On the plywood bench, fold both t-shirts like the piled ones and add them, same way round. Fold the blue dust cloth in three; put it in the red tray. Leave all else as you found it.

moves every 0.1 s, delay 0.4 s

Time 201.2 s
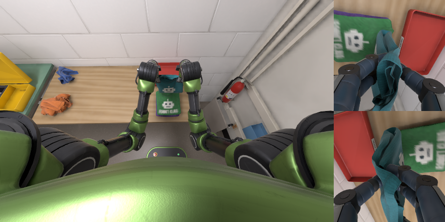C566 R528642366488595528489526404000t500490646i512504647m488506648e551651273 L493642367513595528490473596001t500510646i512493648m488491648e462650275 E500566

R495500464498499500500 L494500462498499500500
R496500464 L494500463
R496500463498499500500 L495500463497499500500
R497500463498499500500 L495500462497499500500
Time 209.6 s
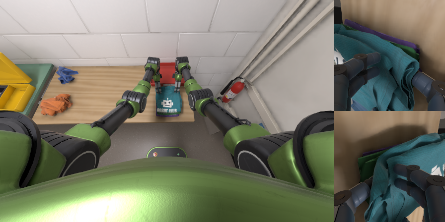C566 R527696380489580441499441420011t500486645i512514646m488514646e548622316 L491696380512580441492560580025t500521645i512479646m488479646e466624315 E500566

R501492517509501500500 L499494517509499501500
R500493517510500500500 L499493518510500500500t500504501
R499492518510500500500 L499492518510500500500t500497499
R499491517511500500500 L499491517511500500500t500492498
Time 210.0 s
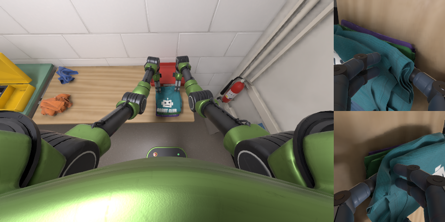C566 R528695383489584446498446416012t500485645i512515646m488515647e548623314 L491695382511583446491555583028t500524646i512479646m488479646e466625314 E500566

R499489516511501500500 L500489515511499500500t500492498
R500486511513501500500 L500486511512499500500
R500482505513501500500t500493501i500506500m500506500 L500482506513499501500
R500480500512501500500 L500480501513499501500
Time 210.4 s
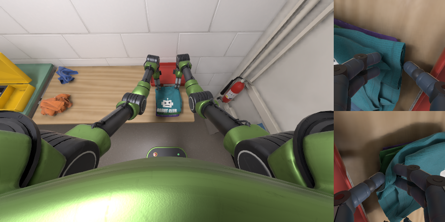C566 R528692390489589457497456410013t500485645i512515646m488515647e548624313 L490693389511589456491545589032t500528647i512479646m488479646e466626313 E500566

R500478498511501500500 L500478498511499500500
R500478498509501500500t500498500m500502500 L500478498510499500500
R500479498508500500500 L500479499508500500500
R500482499506500500500 L500482499506500500500
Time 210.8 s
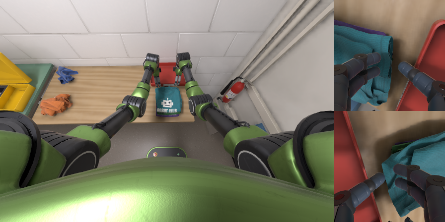C566 R528689394488594468496468405015t500484645i512515646m488516647e549628310 L490689393512594467490534593026t500522646i512479646m488479646e465629310 E500566

R500486499504500500500 L500486499504500500500
L500491498
R500496498
hold
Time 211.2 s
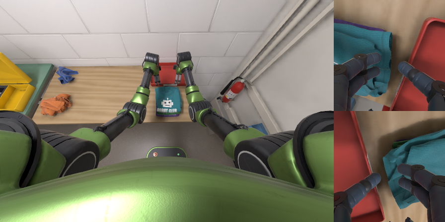C566 R528681395488597480495480402025t500479645i512520647m488520647e549634303 L491682393512597480489521597026t500522646i512479646m488479646e465635304 E500566

hold
hold
hold
hold
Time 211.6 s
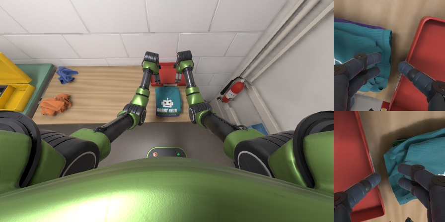C566 R528678395488598483495482402025t500479645i512520647m488520647e549634303 L491679393512598483489519598026t500522646i512479646m488479646e465636303 E500566

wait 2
B500501500
B500506500
B501513500
L498499499 B502520500
L496499499 B502526500
B502533501
B503539501
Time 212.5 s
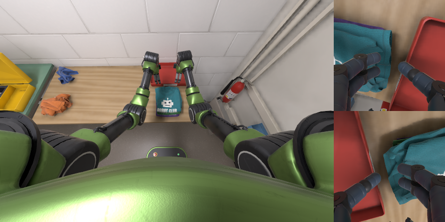C566 R528678395488598483495482402025t500479645i512520647m488520647e549634303 L490679393512598482489519598026t500522646i512479646m488479646e464636303 E500566

B503544500
R499499499 B504549500
B504555501
B504560501
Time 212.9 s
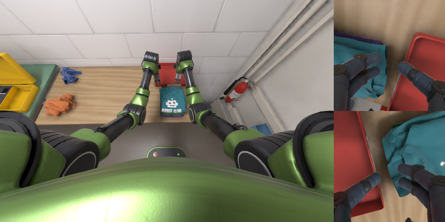C566 R528679395488598483495482402025t500479645i512520647m488520647e549634303 L490679393512598482489519598026t500522646i512479646m488479646e464636303 E500566

B504563501
B505566501
B506569501
B506572500
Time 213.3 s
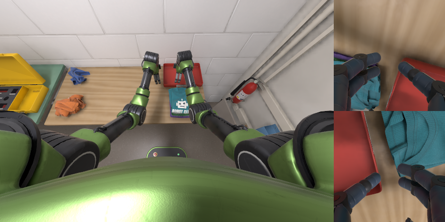C566 R528678395488598483495482402025t500479645i512520647m488520647e548634303 L490679393512598483489519598026t500522646i512479646m488479646e464636303 E500566

B505573500
B505574501
B505574501
B506574501
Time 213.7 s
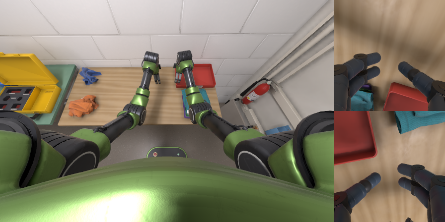C566 R528678395488598483495482402025t500479645i512520647m488520647e545634303 L490679393512598483489519598026t500522646i512479646m488479646e460636303 E500566

B505573501
B505571501
B505569501
B505566501
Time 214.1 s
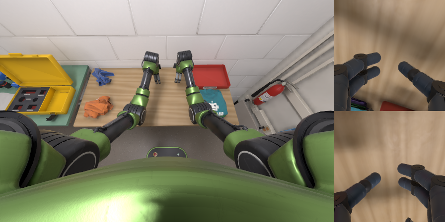C566 R528678395488598483495482402025t500479645i512520647m488520647e546634303 L491679393512598483489519598026t500522646i512479646m488479646e461636303 E500566

B505562500
B504558500
B504554500
B504550501
